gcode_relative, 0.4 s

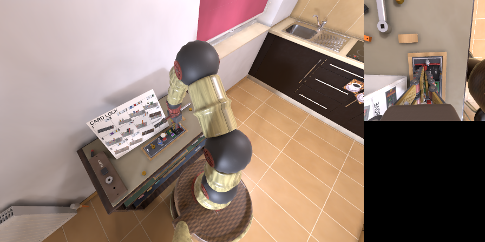R 484 -45 52, 0 0 -100, -97 -23 0, 1. Base. Camera 29 158 902, 47 -26 -84, -49 -87 0

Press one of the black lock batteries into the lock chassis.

G91 G1 X2.3 Y-0.2 Z18.4 A0.0 B-0.1 C0.0 S8.3
